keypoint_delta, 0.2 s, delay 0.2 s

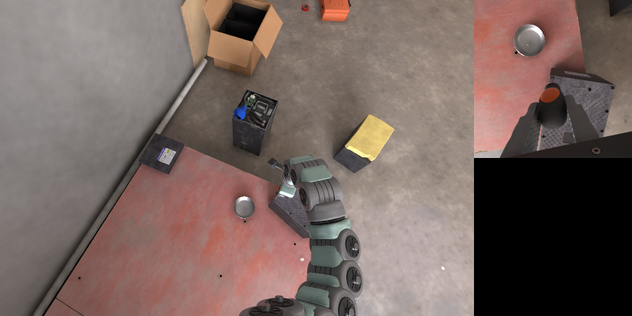R 183 895 220, 0 100 0, 37 0 93, 34. Base. Head -26 69. Camera 1288, 0 93 36, 100 0 0

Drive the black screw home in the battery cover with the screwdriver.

R499504496479501534521500471 B500500500
